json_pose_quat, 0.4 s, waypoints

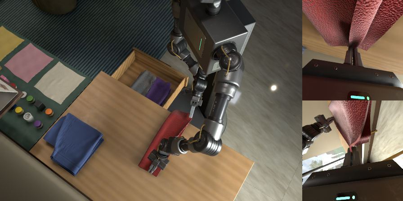R 206 227 826, 60 72 -36, -23 -27 -93, 3. L 560 449 826, 58 24 -78, -50 86 -11, 4. Base. Camera 667 834 2482, -15 -43 -89, -93 37 -3
{"right": {"position": [0.206, 0.227, 0.826], "rotation": [0.532, -0.774, 0.282, -0.194], "gripper": 0.003}, "left": {"position": [0.560, 0.449, 0.826], "rotation": [0.332, -0.264, 0.905, 0.037], "gripper": 0.004}, "base": [0.000, 0.000, 0.000]}

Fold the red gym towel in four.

{"right": {"rotation": [0.532, -0.775, 0.281, -0.194]}, "left": {"position": [0.563, 0.446, 0.825], "rotation": [0.332, -0.263, 0.905, 0.036], "gripper": 0.000}}
